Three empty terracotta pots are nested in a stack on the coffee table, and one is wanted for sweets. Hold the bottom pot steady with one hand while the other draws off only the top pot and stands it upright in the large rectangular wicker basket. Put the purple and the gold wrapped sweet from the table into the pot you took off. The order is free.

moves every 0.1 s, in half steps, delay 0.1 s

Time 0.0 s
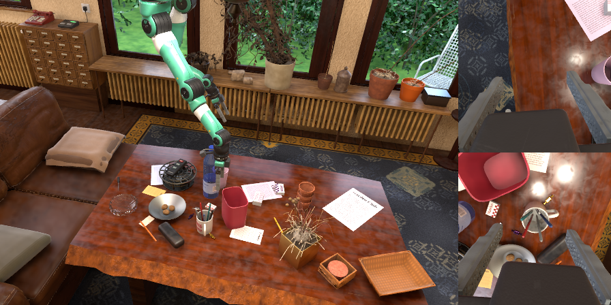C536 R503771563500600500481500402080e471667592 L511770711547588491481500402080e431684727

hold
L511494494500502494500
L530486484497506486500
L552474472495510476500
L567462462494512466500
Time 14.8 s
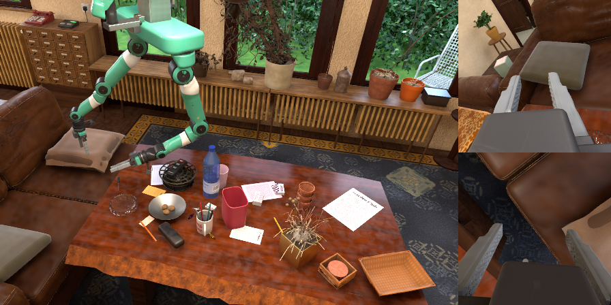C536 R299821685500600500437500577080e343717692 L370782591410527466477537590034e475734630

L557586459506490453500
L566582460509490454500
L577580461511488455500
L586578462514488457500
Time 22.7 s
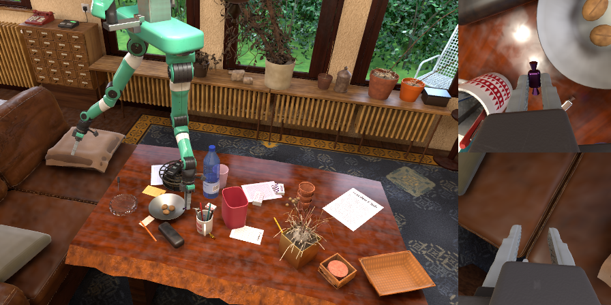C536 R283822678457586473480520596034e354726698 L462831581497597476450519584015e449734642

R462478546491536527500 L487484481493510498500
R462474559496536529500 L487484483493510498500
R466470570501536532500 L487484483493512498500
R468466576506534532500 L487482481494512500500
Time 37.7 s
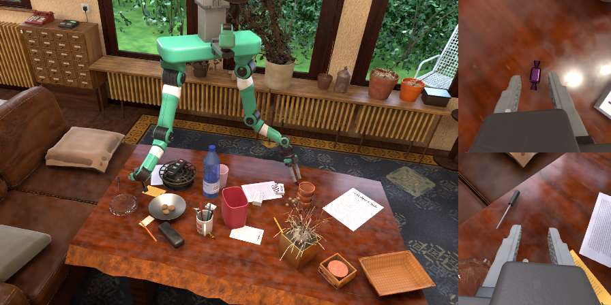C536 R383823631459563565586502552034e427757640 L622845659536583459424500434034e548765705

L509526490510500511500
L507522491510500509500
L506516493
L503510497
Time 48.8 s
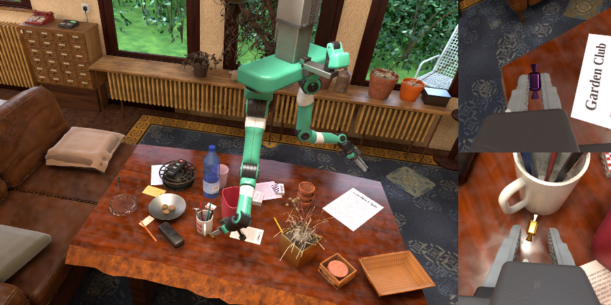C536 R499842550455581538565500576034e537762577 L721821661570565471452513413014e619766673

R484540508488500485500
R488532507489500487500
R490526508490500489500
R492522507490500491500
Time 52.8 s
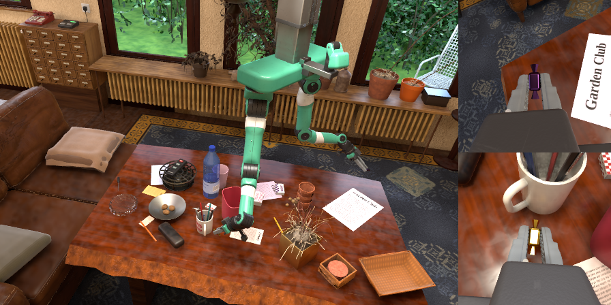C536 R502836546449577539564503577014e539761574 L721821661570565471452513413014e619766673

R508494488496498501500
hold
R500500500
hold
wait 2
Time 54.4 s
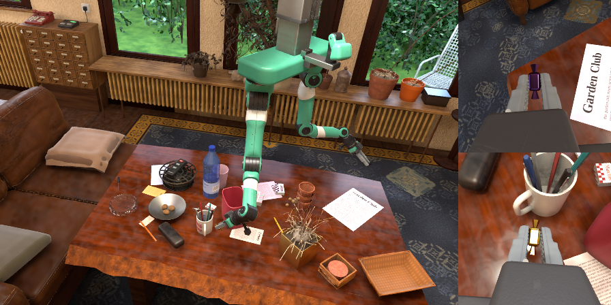C536 R503822545449577537563504578014e540749576 L721808661570565471452513413014e619754673

R500452500e500452500 L500452500e500452500
R500452500e500452500 L500452500e500452500
R500454500e500452500 L500454500e500452500
R500454500e500452500 L500454500e500452500
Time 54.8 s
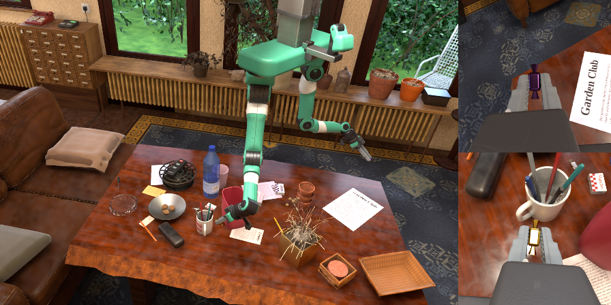C536 R503813545449577537563504578014e540740576 L721799661570565471452513413014e619745673

R500452500e500452500 L500452500e500452500
R500452500e500450500 L500452500e500452500
R500452500e500450500 L500452500e500450500
R500452500e500450500 L500452500e500450500
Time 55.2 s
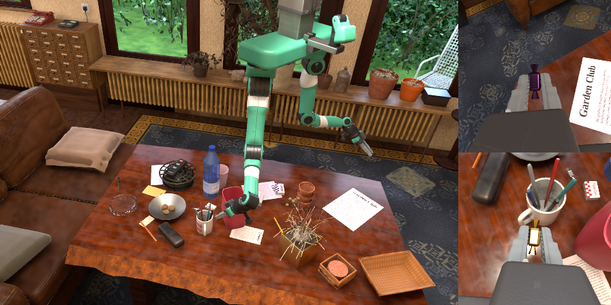C536 R503805545449577537563504578014e540731576 L721790661570565471452513413014e619737673

R500452500e500450500 L500452500e500450500
R500458500e499450498 L500458500e502450499
R500468500e500452494 L500468500e503456501
Re500470494
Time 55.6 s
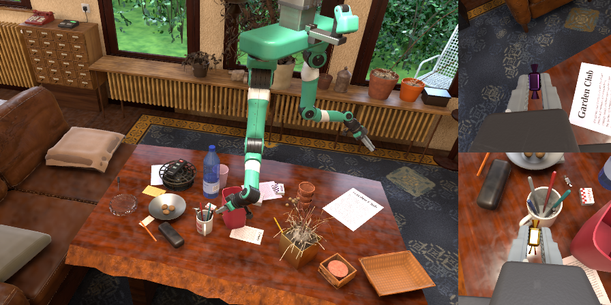C536 R503797545449577537563504578014e540725576 L721783661570565471452513413014e619730673

hold
L500498500
R500498500
hold
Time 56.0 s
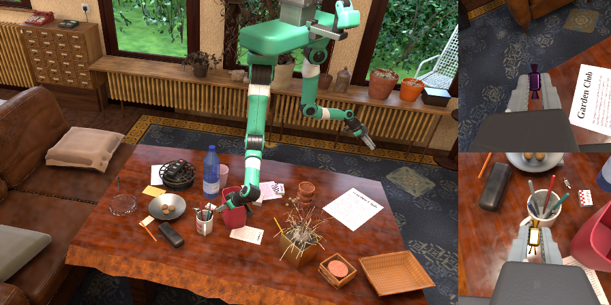C536 R503795545449577537563504578014e540721575 L721781661570565471452513413014e619727673

hold
L483506483501502502500
L461514463500506504500
L435524441499510509500
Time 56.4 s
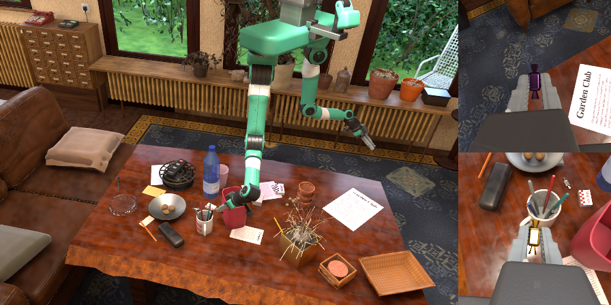C536 R503795545449577537563504578014e540721575 L720781660569566470451513414014e619727673

L420528429499512509500
L409528423500514511500
L401528422500516511500
L396526426500518511500
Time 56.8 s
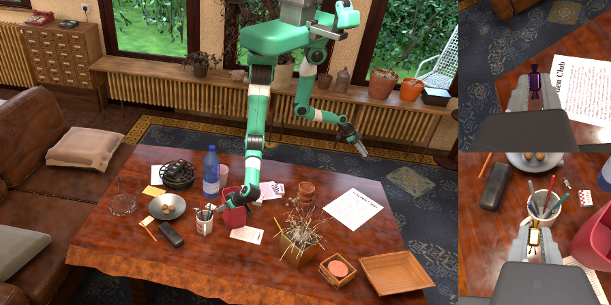C536 R503795545449577537563504578014e540721575 L705786647563570466444509418014e609726673

L394524428500520511500
L392524433500522513500
L389522437502524512500
L384522441502526512500
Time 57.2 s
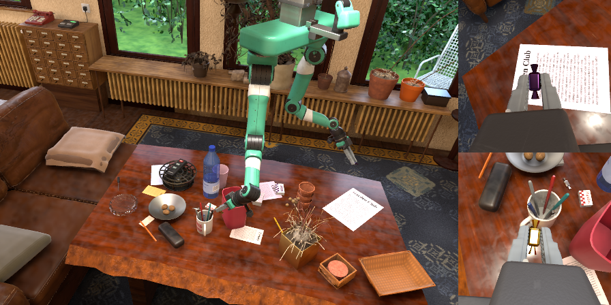C536 R503795545449577537563504578014e540721575 L686791635553574459434506425014e599725677

L381520444504528511500
L380522446504532511500
L379522449504534511500
L377524452506538511500
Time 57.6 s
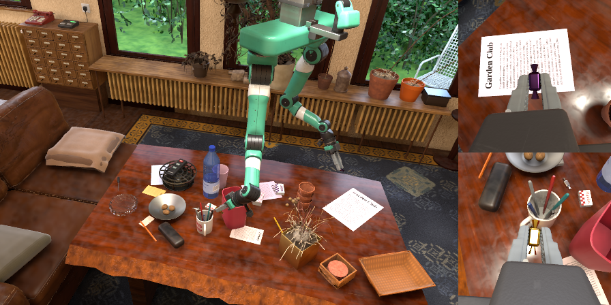C536 R503795545449577537563504578014e540721575 L662795624539579453420503440014e595722689

L377526452506540511500
L378528454508542510500
L381528455507542508500
L383526456507542506500
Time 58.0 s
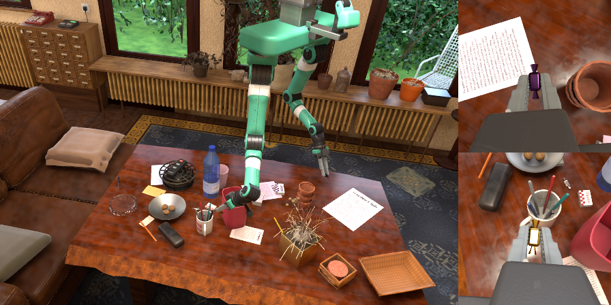C536 R503795545449577537563504578014e540721575 L641800616523583449408501461014e603722697

L388526458507540506500
L405522463506534504500
L426516472503526503500
L454510485503516503500
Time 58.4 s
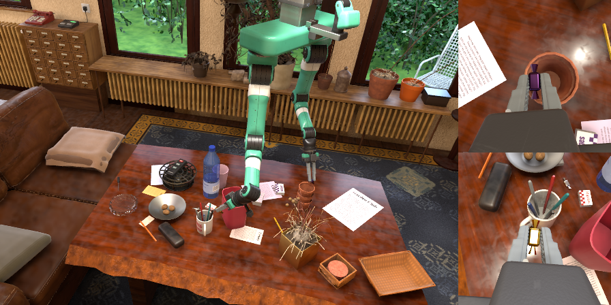C536 R503795545449577537563504578014e540721575 L625803610512585449402501479014e612723696

hold
hold
hold
L499500498
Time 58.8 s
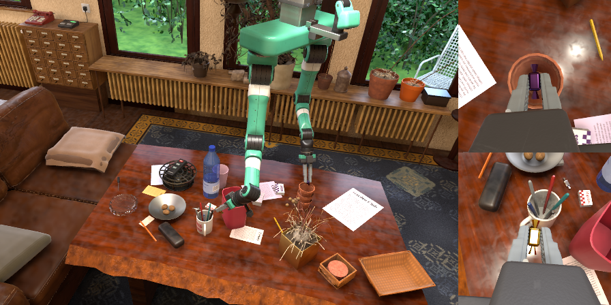C536 R503795545449577537563504578014e540721575 L621804609508586449401500484014e614724694

L499504498
L499518498507502502500
L501534497514502503500
L500546496520500503500
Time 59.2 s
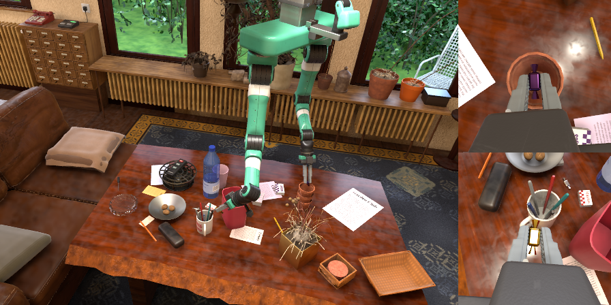C536 R503795545449577537563504578014e540721575 L621807608507588452401500485014e614724691

L500550496523500504500
L499550498523500504500
L499546498520500503500
L500540500518500502500
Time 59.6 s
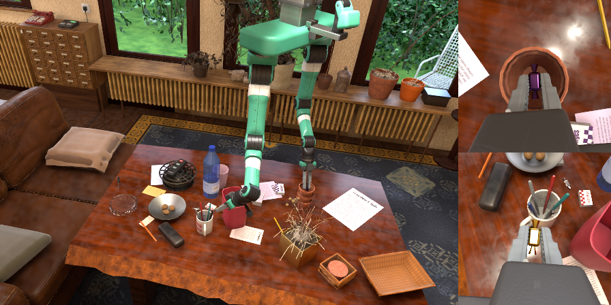C536 R503795545449577537563504578014e540721575 L621815608505593463401500485014e614726684

L498536501516500503500
L500534500516500503500
L500532500514500503500
L500522500
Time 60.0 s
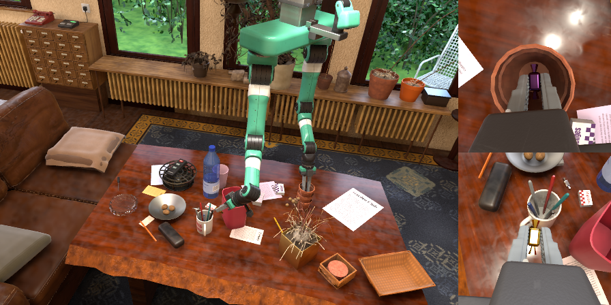C536 R503795545449577537563504578014e540721575 L621823608504596474401500485014e615727672

L501510502504500500508
hold
hold
hold
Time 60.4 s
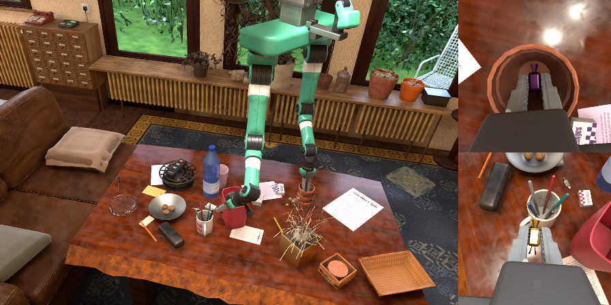C536 R503795545449577537563504578014e540721575 L621824608503597476401500485022e615727671

hold
hold
R499500496496492506500 L500482500493500498500
R498500494491484510500 L500464500486500497500
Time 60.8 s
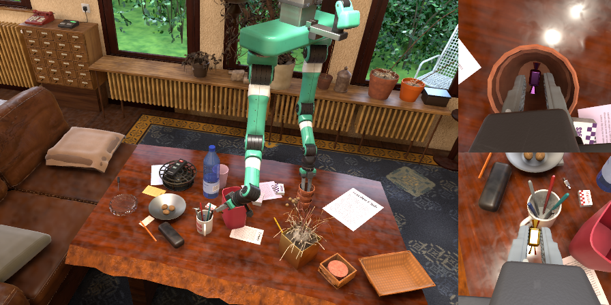C536 R503795545448577537563505578014e540721575 L621824608504597476401500485022e615727671

R499498492485478516500 L499448503480500497500
R500494487482472520500 L499442503475500496500
R502486482479470523500 L499432503471500496500
R503480480477468524500 L506426504468498495500
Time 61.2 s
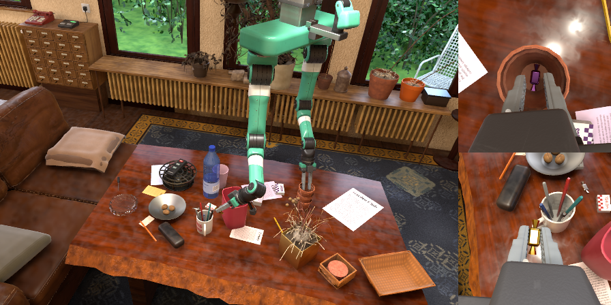C536 R503794543437574522550518585014e542724582 L621815608506593464401500485022e614726681

R505474479476468522500 L533434509475490490500
R506470476476466522500 L566446512484482487500
R509464473475466520500 L596456518494470485500
R511460472475466520500 L613460524499464485500
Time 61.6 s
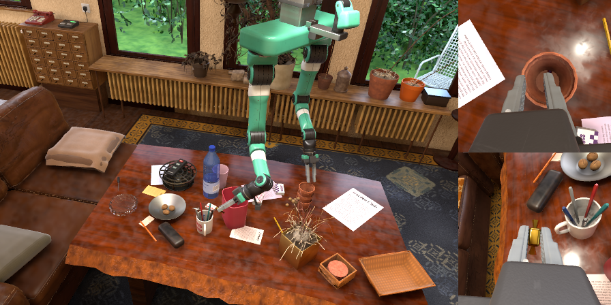C536 R504789538424565494525538589014e543726597 L630802610516586452403504475022e611723694

R515454471475466518500 L617460529499460485500
R519452470475466518500 L614456532499458485500
R522448468474466516500 L606452533496458484500
R526444467474464516500 L597452532494460485500
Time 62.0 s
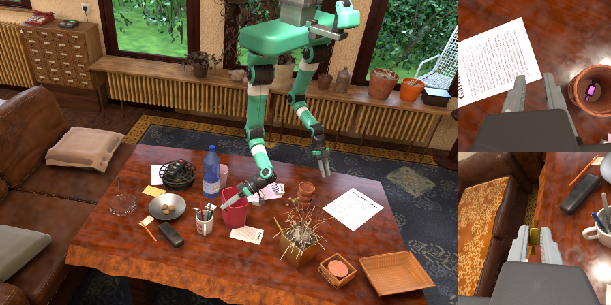C536 R507780533422553468502554584014e541727607 L650795615534584458413511452022e605723694

R531440467474464516500 L579458528493468488500
R536438470473464514500 L559466521495474491500
R540436470475464513500 L536478512495484493500
R543434471475464513500
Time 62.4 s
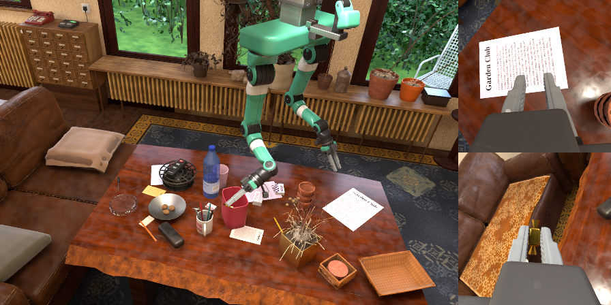C536 R513769527428540443479565573014e537726615 L662788619545580461423514438022e602723693

R547432472475464513500 L505496502499498498500
R552432474475462513500
R557432477475462513500
R563432479477462513500
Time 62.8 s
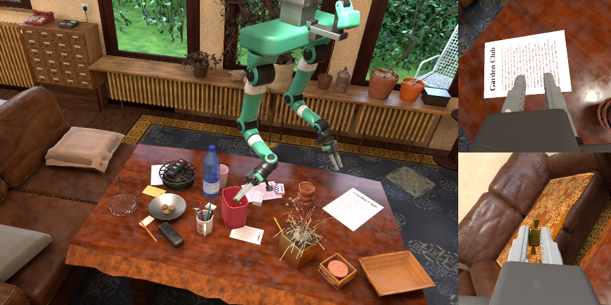C536 R523757523441524423458572555014e533724621 L662788620546580461423514437022e602723693

R568432481476462511500
R571434484478460510500
R575436489478460510500
R579438494479460512500
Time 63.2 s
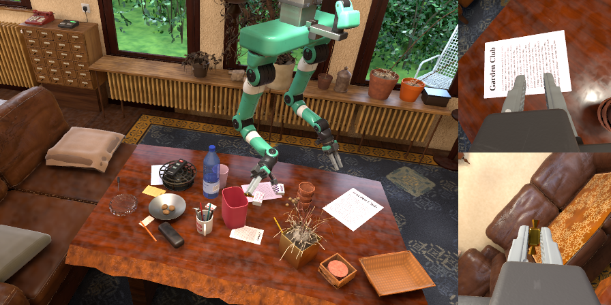C536 R534746520457511410444575536014e529723623 L662788620546580461423514437022e602723693

R582440497479460512500
R587442500479458512500
R589448505481458513500
R593452510481458513500
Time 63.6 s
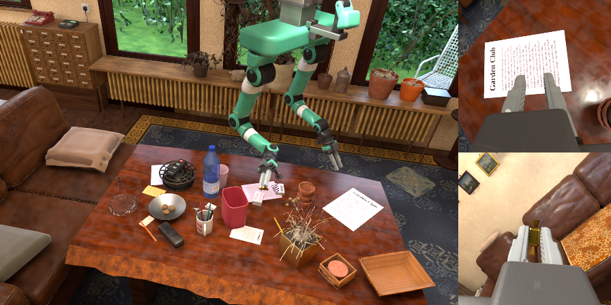C536 R551734520484495401432573508014e523721625 L662788620546580461423514437022e602723693

R595456514483458513500
R598462517484458514500
R600468523485458516500
R597474526487462516500
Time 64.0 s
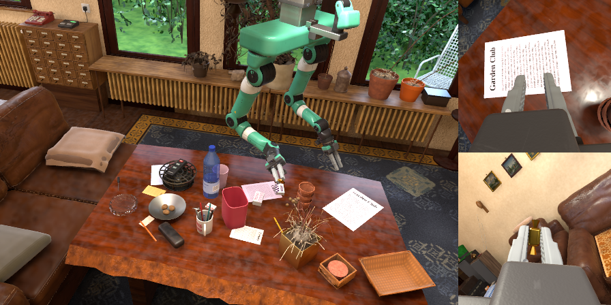C536 R566728522507486401427567486014e521721625 L662788620546580461423514437022e602723693

R567484520491474510500
R533492509495486504500
hold
R500500500
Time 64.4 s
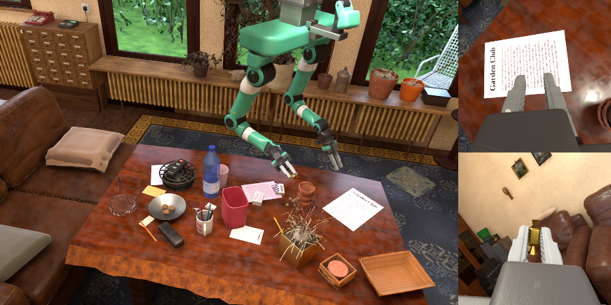C536 R577725525522482404427562472014e520720624 L662788620546580461423514437022e602723693

hold
hold
hold
R536498510496486508500
R574498522492474514500 L502502499
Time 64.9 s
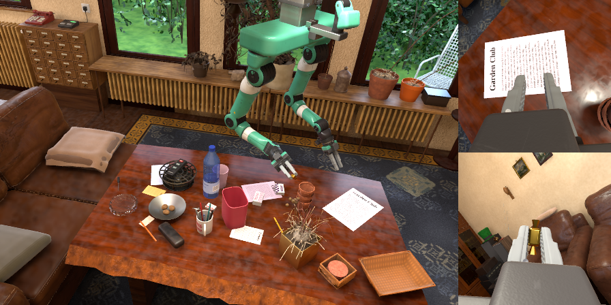C536 R577725525523482404427562471014e520720624 L662788620546580461423514437022e602723693

R602502533490464519500
R606508538491460521500
R605520542494458524500
R607532546498458524500
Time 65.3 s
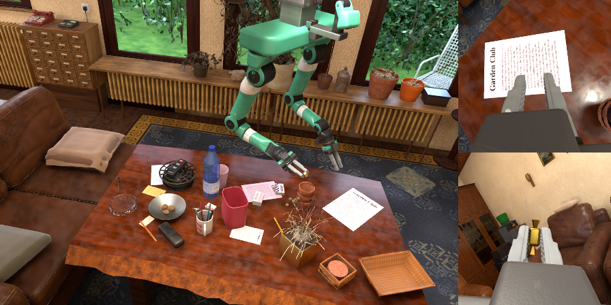C536 R592725530542480411428553455014e520721621 L663788619546580461423514437022e602723692

R608548545503460525500
R608560545506460523500
R608574543511462524500
R604582545515462524500
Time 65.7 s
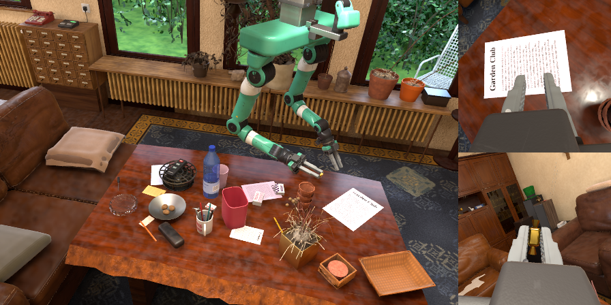C536 R611733537564488424434543438014e523723617 L663788619547580461424514437022e602723693

R599588549518462525500
R593586555518462525500
R580578573517462523500
R566568591517460522500
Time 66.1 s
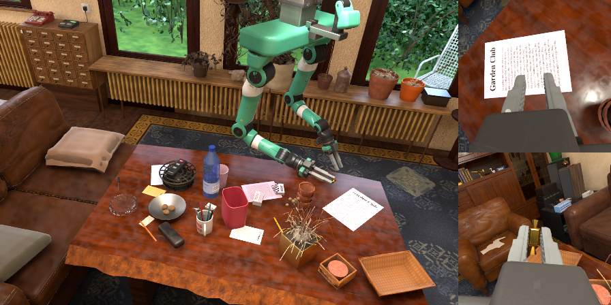C536 R629748546580505440444540428014e529725612 L663788619547580461424514437022e602723693

R552560605517460522500
R544558612515460522500
R536556615513458523500
R529556617512458521500
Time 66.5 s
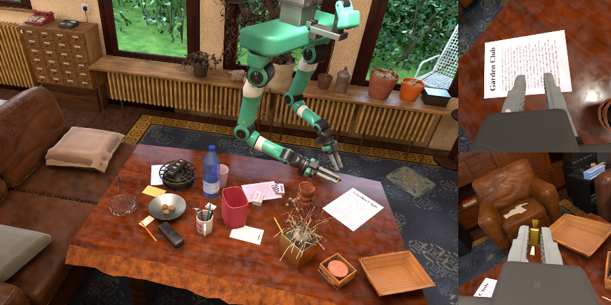C536 R640761565591523465458541419014e531726609 L663788619547580461424514437022e602723692

R519554619512458521500
R513554621512458521500
R502554619511460524500
R494554615507460525500
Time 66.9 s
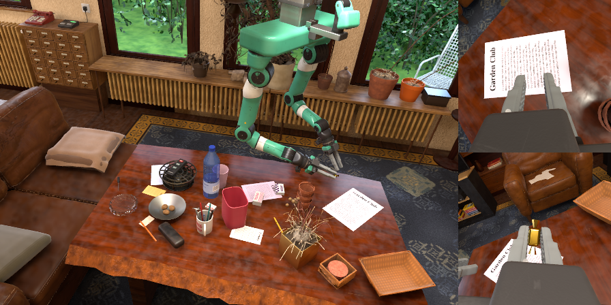C536 R643771586592537490474542413014e531726607 L663788619547580461423514437022e602723692

R483556609503462526500
R476560601500462530500
R464564588495466532500
R457566574491468533500
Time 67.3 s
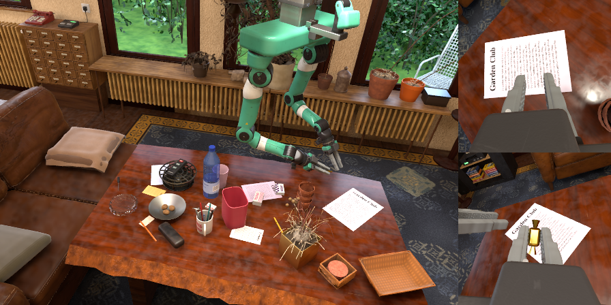C536 R641780603586550509485541410014e532726606 L663788619547580461423514437022e602723692

R452568554485472533500
R449566536480476533500
R448564515474482533500
R448560498471486532500
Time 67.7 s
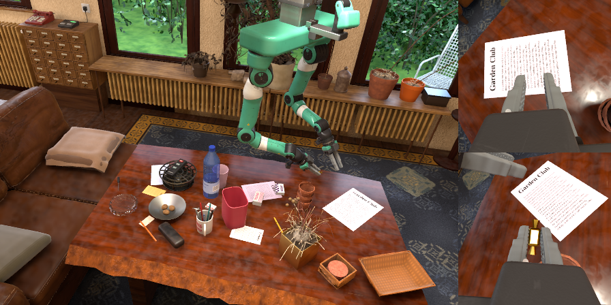C536 R632793614570569517495529404014e533726604 L663788619546580461423514437022e602723692

R451552484468490529500
R456544474467494527500
R466532472469496520500
R475522473476498515500
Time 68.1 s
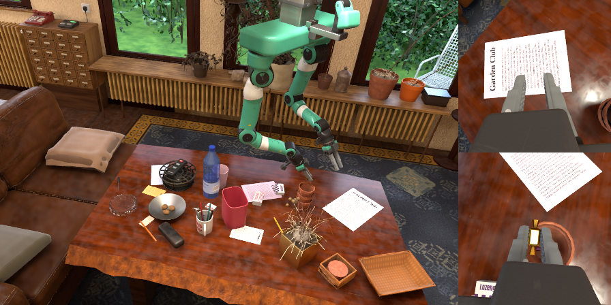C536 R623802611556583506498509400014e533726603 L663788619546580461423514437022e602723692

R486512484486500507500
R493506492493500505500
hold
hold
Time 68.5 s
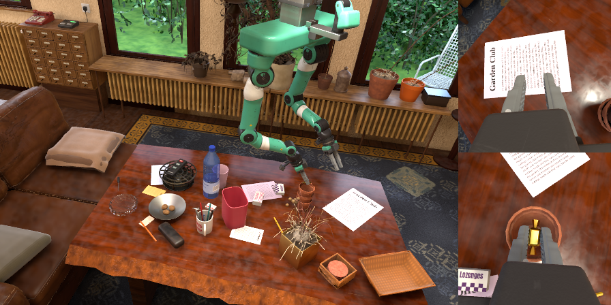C536 R621805608551586499498500400014e534726603 L663788619546580461423514437022e602723692

hold
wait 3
R499500503
hold
hold
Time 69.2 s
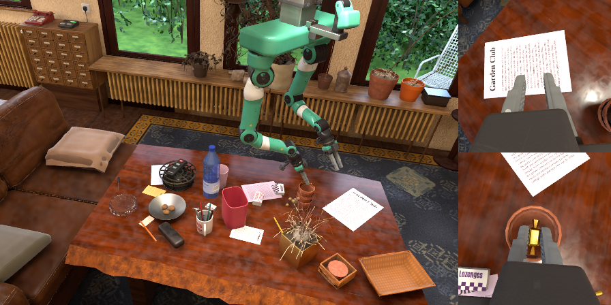C536 R621805609551586499498500400014e534726603 L663788619546580461423514437022e602723692

hold
R502516499500500506500
R504534499501500515500
R506548500501500521500
R506550500500500523500
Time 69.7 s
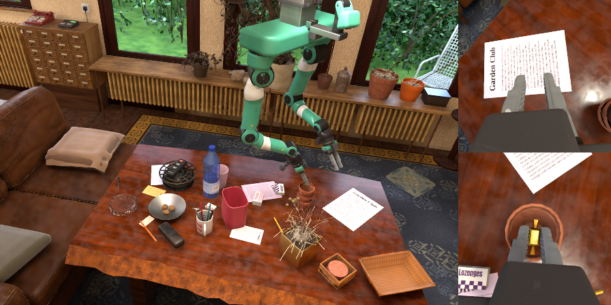C536 R621808608547588499498500400014e539727604 L663788619547580461423514437022e602723693

R502548499500500523500
R500542500499500522500
R500536500501500519500
R500532500500500517500
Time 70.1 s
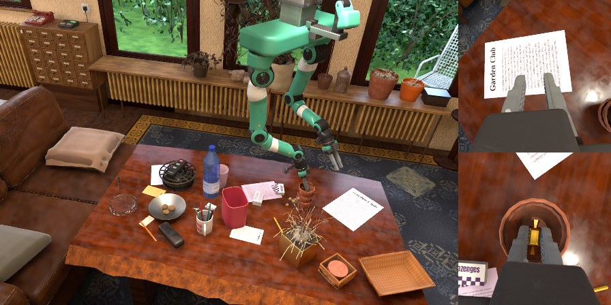C536 R622816608535594499498500400014e548726604 L663788619547580461424514437022e602723693

R500530500501500515500
R500526500500500513500
R500518500
R500508500500500504508
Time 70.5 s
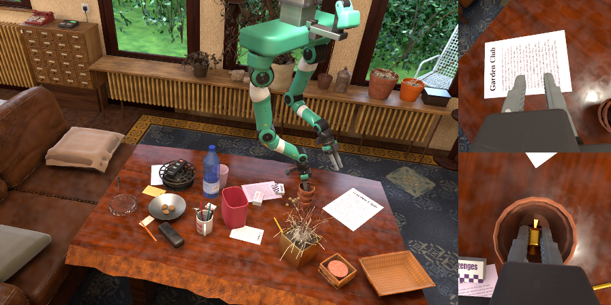C536 R622822608526597500498500400014e558725605 L663788619547580461424514437022e602723693

L498500501
hold
hold
R500500500
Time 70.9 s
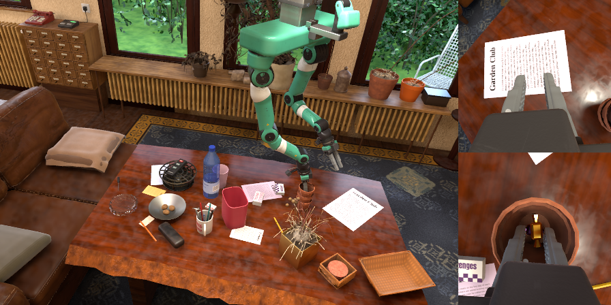C536 R621823608524597499498500400022e559725605 L663788620546580461423514437022e602723693

hold
hold
R500484500500502494500 L501496497497500499514
R500466500501502485500 L500490494
R498452501500500477500 L500486489495502498500
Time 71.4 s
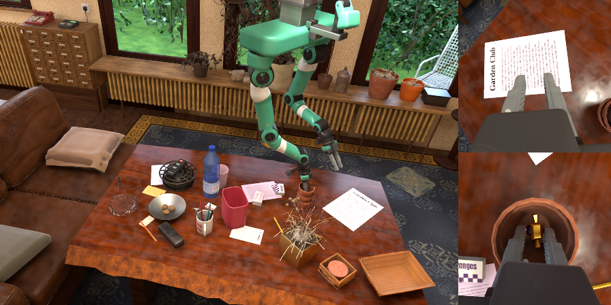C536 R622821608527596499497500400022e555726605 L663788619547579461423514437029e602723693

R498444501498500473500 L499484485495502498500
R498432501499500468500 L501480485492504496500
R497420499499502464540 L498476484492504496500
R495414493499512464540 L497474482490504495500
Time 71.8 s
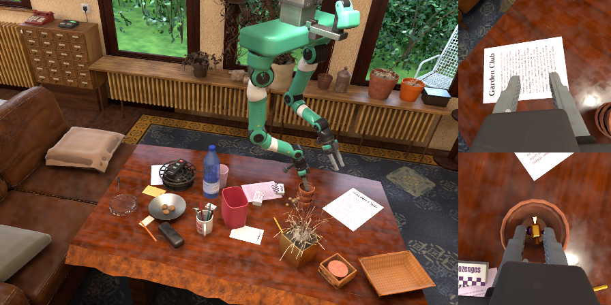C536 R621810609542591499497500400022e539727604 L663784617547577457423513438036e602723693

R497412486499524468540 L497472480490502495500
R497412482501532470540 L499472479490502495500
R499410479503534469500 L499472479490504495500
R496408478507534467500 L497476482492504496500
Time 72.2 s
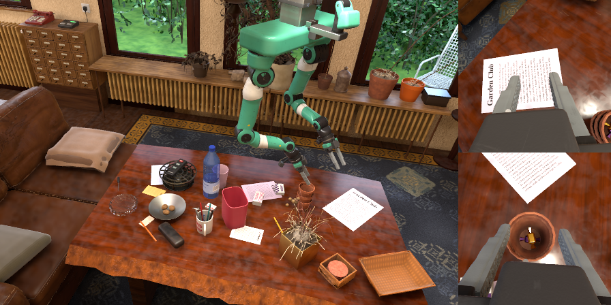C536 R621795606559581491483502401070e526725601 L662779613548573452422511439036e602722695

R499404479509534467500 L499476485492504496500
R499404481511530466500 L500480487493502498500
R500406483512528468500 L498482490493502498500
R499420485511522472500 L498484490495502498500
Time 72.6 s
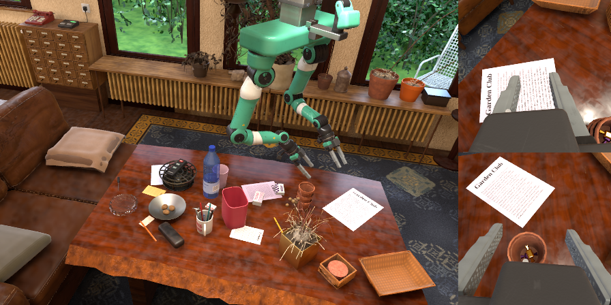C536 R620778603571568483465513407080e518722597 L662775611548570447421509440036e602722695

R500436487509518478500 L499486492495502498500
R499462492505510485500 L500492494
R500482496
hold
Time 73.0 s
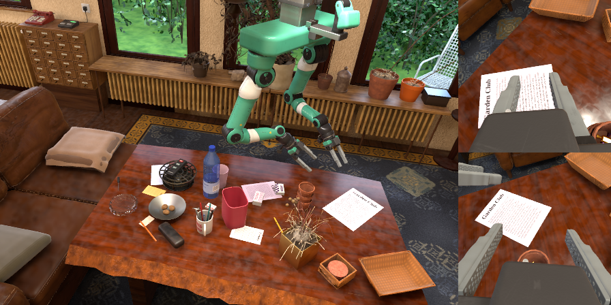C536 R620767601577560479459522412080e515721594 L662773609548568445420509440036e602722695

hold
hold
B499501500
B497505499
B493512496
